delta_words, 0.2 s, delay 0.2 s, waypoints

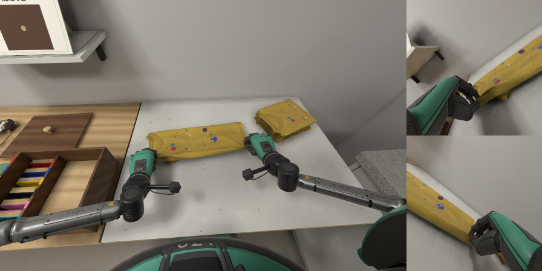R 184 511 359, -9 86 49, -14 -50 85, 0, tips 16 46 121, 22 58 125, 4 56 124, -12 52 122, -28 54 109. L -185 510 290, -8 87 48, 15 49 -86, 0, tips 18 -44 122, 24 -59 126, 4 -59 126, -12 -52 122, -28 -55 109. Base. Head -5 48. Camera 1373, 0 78 63, 100 0 0

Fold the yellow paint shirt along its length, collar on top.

R right 2 down 6 near 13 tipnear 1t503524487i497483493m501493497r500501500l500500500 L right 2 down 5 near 13 tipaway 0t502475486i497519492m500510495r500500500l500500500 B500500500
